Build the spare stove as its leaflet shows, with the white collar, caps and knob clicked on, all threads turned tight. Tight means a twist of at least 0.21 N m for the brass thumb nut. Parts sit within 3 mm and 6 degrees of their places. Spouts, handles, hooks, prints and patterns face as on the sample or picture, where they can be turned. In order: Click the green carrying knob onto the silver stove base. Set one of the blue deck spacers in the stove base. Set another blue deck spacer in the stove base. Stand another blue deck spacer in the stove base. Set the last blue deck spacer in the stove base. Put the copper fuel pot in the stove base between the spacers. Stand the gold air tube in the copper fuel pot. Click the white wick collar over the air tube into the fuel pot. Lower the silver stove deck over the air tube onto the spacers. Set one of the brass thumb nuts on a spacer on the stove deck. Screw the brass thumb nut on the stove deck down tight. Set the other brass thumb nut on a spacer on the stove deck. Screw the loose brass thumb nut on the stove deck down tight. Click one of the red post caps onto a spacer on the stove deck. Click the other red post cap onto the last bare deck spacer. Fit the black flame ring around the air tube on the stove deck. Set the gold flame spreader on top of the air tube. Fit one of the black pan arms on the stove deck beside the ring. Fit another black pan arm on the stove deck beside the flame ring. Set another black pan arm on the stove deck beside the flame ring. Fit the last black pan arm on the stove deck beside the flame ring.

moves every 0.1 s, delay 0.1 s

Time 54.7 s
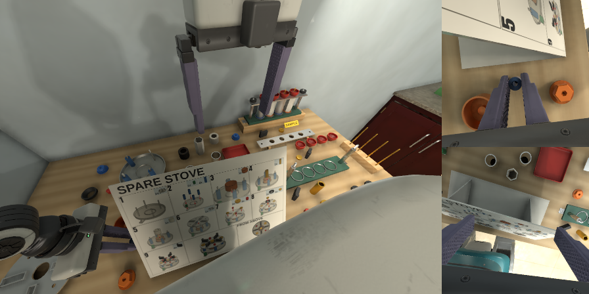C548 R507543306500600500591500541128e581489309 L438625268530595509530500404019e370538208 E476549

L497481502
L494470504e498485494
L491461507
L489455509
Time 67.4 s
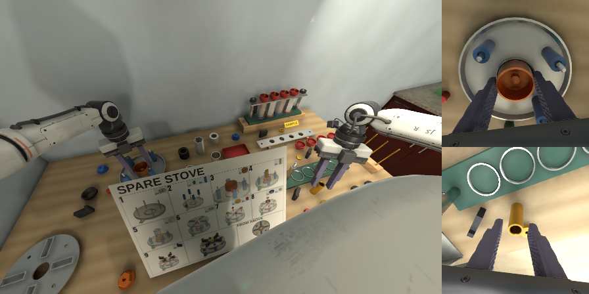C548 R590622310494595470598500479040e632539269 L418628333505600492585500553057e408541267 E476549

L500501500
R500500500
hold
R500500500500500500460 L500502500500500501510
hold
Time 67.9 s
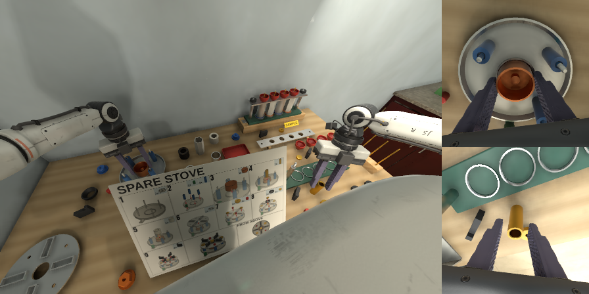C548 R590623310493595470598500479040e632539269 L418629333505600492585500553057e408541267 E476549

hold
hold
hold
hold
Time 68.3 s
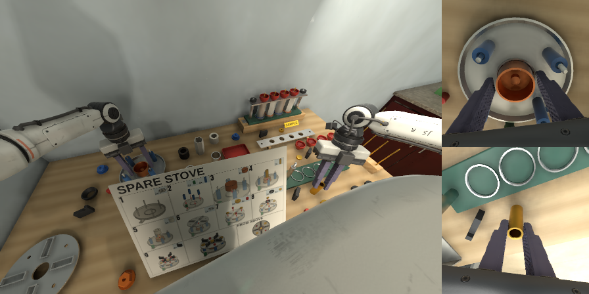C548 R590622310494595470598500479023e632539269 L418629333505600492585500553067e408541267 E476549

R500499500 L500498500
R500494500e500504498 L500493500
R500486500e501505496 L500485500e498488500
R500472500e501504494 L500471501
R499460501e501503495 L500458500500500500503
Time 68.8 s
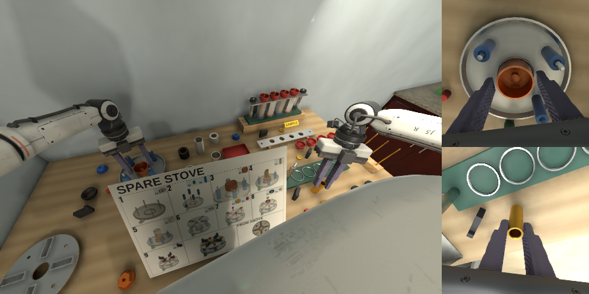C549 R590618310493595470598500479023e633540267 L418624333505600492585500553067e407536266 E476549

R497452501499501500500 L498452493
R492449502499502500500 L495453485499502499500
R480453505500504500500 L490465470499504499500
R468461509500506500500 L486479455498505499500
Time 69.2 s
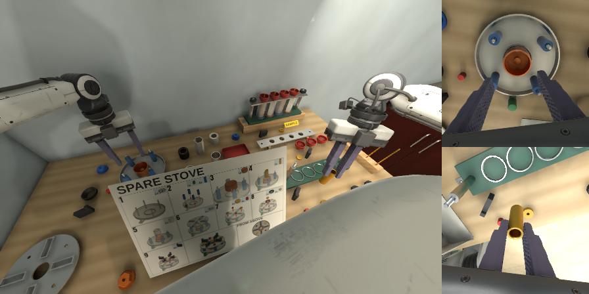C548 R587597311492595470597500476023e632539269 L416604329505600492586500551070e397525259 E476549

R457473512499508500500 L484491448498506499500e463485459
R450484514499510500500 L483497447498506499500
R448490515500511500500 L483500446498506499500
R448492515500511501500 L483500446498506499500
